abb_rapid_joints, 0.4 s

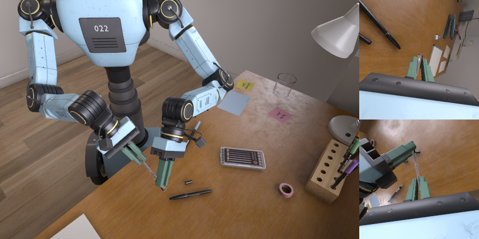R joints 52 -4 -46 78 -134 82 28, 505 133 105, 20 55 -81, 49 -77 -40, 8. L joints 36 37 -37 104 -145 64 94, 575 197 88, 70 -25 -67, 49 -50 71, 13. Torso joints 190. Camera 902 221 653, -71 5 -70, 6 100 1
T_ROB_R: MoveAbsJ [51.6,-4.5,-46.0,78.0,-133.8,81.7,28.3], vmax, fine, tool0;
T_ROB_R: g_MoveTo 7.7;
T_ROB_L: MoveAbsJ [35.8,36.9,-36.7,104.5,-145.3,64.2,93.9], vmax, fine, tool0;
T_ROB_L: g_MoveTo 12.5;
Set_torso [189.9];

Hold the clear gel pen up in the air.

T_ROB_R: MoveAbsJ [51.5,-4.7,-46.0,77.5,-134.6,80.2,28.2], vmax, fine, tool0;
T_ROB_R: g_MoveTo 0.3;
T_ROB_L: MoveAbsJ [36.3,36.9,-36.7,103.2,-142.9,63.3,92.2], vmax, fine, tool0;
T_ROB_L: g_MoveTo 0.0;
